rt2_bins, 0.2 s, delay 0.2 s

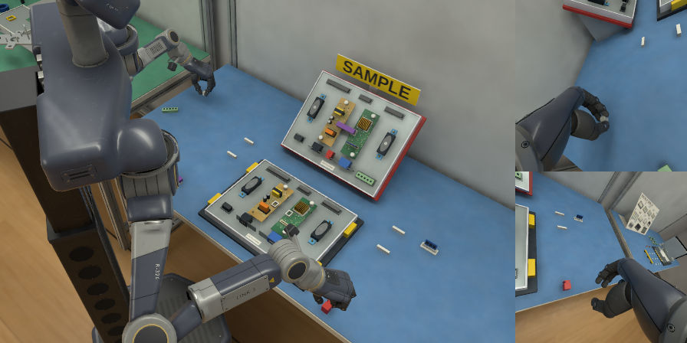R 417 -403 953, 0 0 -100, 98 -21 0, 28, tips 15 25 124, 24 68 125, 6 69 125, -10 41 66, -21 39 59. L 378 584 860, 0 0 -100, -93 37 0, 5, tips 15 -36 124, 24 -56 126, 5 -56 125, -10 -41 57, -22 -41 52. Base. Camera 61 -861 1978, 24 64 -73, 94 -34 1

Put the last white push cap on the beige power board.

0 128 128 128 128 128 128 179 128 128 128 128 128 128 128 128 128 128 128 128 128 128 128 134 114 162 129 128 123 255 128 128 128 128 128 128 128 128 128 127 127 127 128 128 127 128 128 128
